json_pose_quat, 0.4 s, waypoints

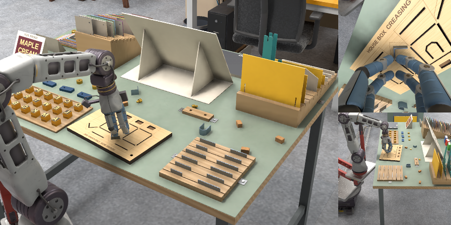R 617 79 890, 17 -8 -98, 44 90 0, 4, tips 18 -9 146, 18 11 146, -18 9 146, -18 -9 146. Base. Camera 124 -1143 1758, 41 75 -53, 87 -50 -3
{"arm": {"position": [0.617, 0.079, 0.890], "rotation": [0.092, 0.224, 0.970, -0.022], "gripper": 0.004, "thumb": [0.018, -0.009, 0.146], "index": [0.018, 0.011, 0.146], "middle": [-0.018, 0.009, 0.146], "ring": [-0.018, -0.009, 0.146]}, "base": [0.000, 0.000, 0.000]}

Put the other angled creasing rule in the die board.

{"arm": {"position": [0.713, 0.205, 0.899], "rotation": [0.107, 0.194, 0.975, -0.025], "gripper": 0.009, "thumb": [0.018, -0.012, 0.146], "index": [0.018, 0.012, 0.146], "middle": [-0.018, 0.013, 0.147], "ring": [-0.018, -0.013, 0.147]}}
